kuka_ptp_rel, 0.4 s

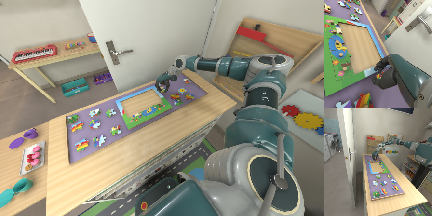R joints 99 69 -114 88 113 -43 -32, 565 -327 57, -2 0 -100, 77 63 -2, 20, tips 15 29 125, 24 65 126, 7 64 125, -10 40 66, -22 39 59. Torso joints 622. Base. Camera 117 -45 540, 53 -32 -78, -53 -85 0

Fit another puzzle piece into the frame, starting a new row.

PTP_REL {A1 -3.43, A2 -6.50, A3 1.98, A4 -15.42, A5 12.41, A6 -5.03, A7 -17.17}
GRIP(20.0)
SET_torso({t1 -0.8})
